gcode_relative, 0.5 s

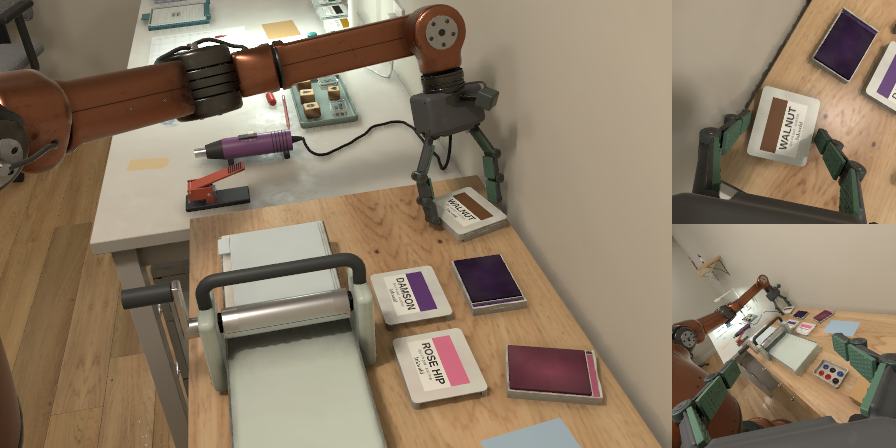R 512 49 299, -20 92 -34, 97 15 -19, 138. L 366 796 26, 29 -15 -94, -50 -87 -1, 103. Camera 744 -18 627, -50 64 -58, 82 57 -7

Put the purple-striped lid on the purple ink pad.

T2 G91 G1 X4.9 Y-44.1 Z41.9 A0.0 B0.0 C-3.2 S103.3
